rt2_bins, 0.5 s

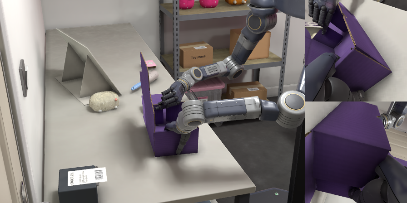R 588 -106 82, 94 -1 -34, 7 98 18, 0, tips 15 39 124, 17 51 124, 7 45 63, -10 43 56, -22 42 51. L 591 127 23, 16 -9 -98, 16 98 -7, 7, tips 14 -35 124, 21 -57 124, 4 -56 125, -13 -57 121, -28 -66 109. Base. Camera 1058 1324 792, -27 -87 -41, -95 31 -3

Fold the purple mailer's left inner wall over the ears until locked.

0 129 128 127 128 128 128 255 128 128 128 128 128 128 128 128 128 128 128 128 128 128 128 130 131 139 147 125 128 255 128 129 128 128 128 128 128 128 128 128 128 128 128 128 128 128 128 128
